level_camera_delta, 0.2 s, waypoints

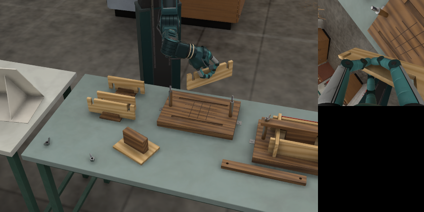R 195 935 1344, 48 84 25, -88 47 11, 6, tips 0 -7 148, 7 4 148, -16 9 152. Base. Camera 1133, -2 64 77, 100 3 0

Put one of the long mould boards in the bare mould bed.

R500499501500500500503t498507496i474498484m537481469 B532500501
